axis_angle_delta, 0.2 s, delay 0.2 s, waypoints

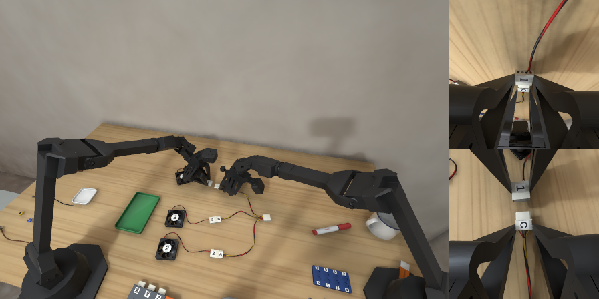R 414 53 22, 12 52 -85, 97 -23 0, 22. L 426 112 34, -11 -48 -87, 97 -22 0, 23. Camera -77 6 674, 73 5 -68, 7 -100 0

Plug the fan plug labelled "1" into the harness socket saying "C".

right position: 0.0 -0.1 -0.1; rotation: -0.71 0.61 0.35 0.4; gripper: 1.8
left position: -0.1 -0.5 -0.4; rotation: 0.14 0.22 -0.97 1.2; gripper: 1.8
